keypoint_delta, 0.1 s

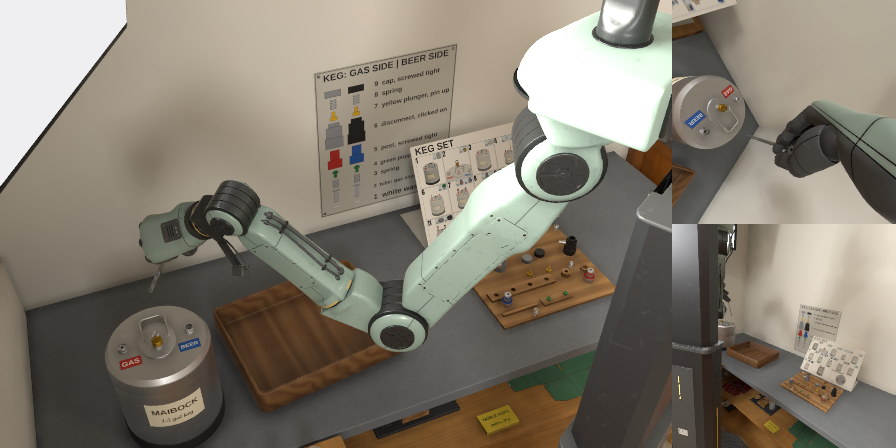R -321 884 1007, -11 70 71, -97 8 -23, 0, tips 20 51 148, 31 65 150, 8 62 150, -13 50 73. Base. Camera 2115, -2 64 77, 100 3 0

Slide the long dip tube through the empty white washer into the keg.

R492490508517514485517515487t499500500i500500499m500499499r500500499 B500500500
